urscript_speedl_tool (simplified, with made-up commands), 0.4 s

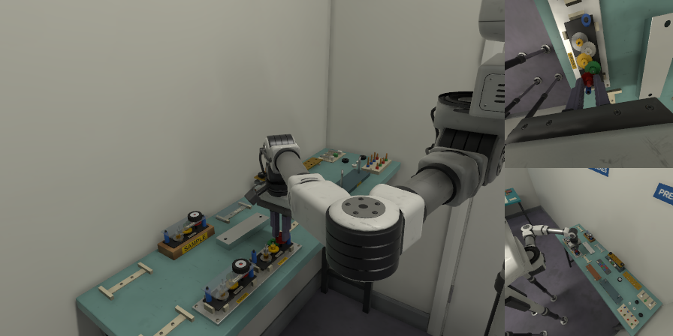R 48 488 733, 0 100 0, -78 -1 63, 19. Base. Camera 1347, -2 39 92, 100 5 0

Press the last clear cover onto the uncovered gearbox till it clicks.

speedl(in_tool([-0.014, 0.040, -0.093, 0.00, 0.00, 0.00]), a=5)
rq_move(119)
set_base([0.000, 0.000, 0.000])
